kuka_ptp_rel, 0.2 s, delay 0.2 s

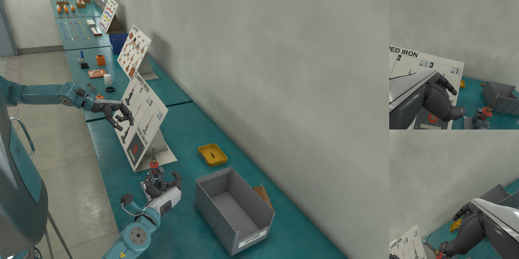R joints 3 48 -29 112 -20 3 147, 454 -150 215, 25 96 -9, 97 -25 0, 39, tips 15 10 124, 15 84 126, 6 43 74. L joints 10 51 -26 130 27 -43 92, 447 152 221, 24 -78 -58, -95 -30 0, 19, tips 15 -23 124, 15 -70 125, 7 -43 74. Torso joints 381. Base. Camera 211 -697 788, 44 70 -56, 86 -51 5

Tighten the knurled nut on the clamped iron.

END
